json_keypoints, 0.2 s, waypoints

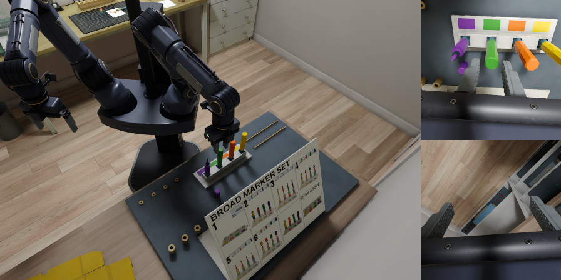R 390 -201 1077, 0 0 -100, 0 100 0, 110. L 378 366 1020, 0 0 -100, -65 76 0, 31. Base. Camera 905 366 1726, -62 -4 -78, -9 100 2
{"right": {"points": [389.8, -200.4, 1197.5, 389.6, -265.5, 1077.5, 389.6, -135.5, 1077.4]}, "left": {"points": [378.7, 365.8, 1140.4, 361.7, 385.3, 1020.5, 395.0, 346.3, 1020.4]}, "base": [0.0, 0.0, 0.000]}

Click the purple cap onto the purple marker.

{"right": {"points": [389.5, -201.1, 1197.3, 389.4, -266.2, 1077.4, 389.4, -136.2, 1077.3]}, "left": {"points": [399.4, 366.4, 1163.7, 379.3, 382.8, 1043.7, 418.6, 349.9, 1043.6]}, "base": [0.0, 0.3, -0.001]}
